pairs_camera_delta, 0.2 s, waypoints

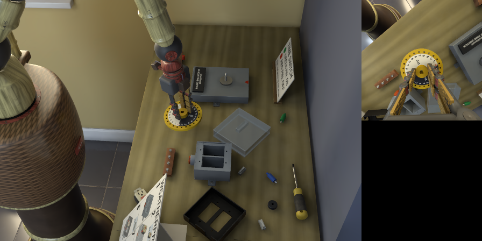R 4 -35 1505, 14 64 75, 64 -64 43, 34. Base. Camera 2055, -5 -67 -74

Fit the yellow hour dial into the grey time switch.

position x=+8 y=-29 z=-16 rotation rx=+2.8 ry=+8.3 rz=+4.4 grip=-10 | base forward=+0 left=+0 turn_left=+0.0
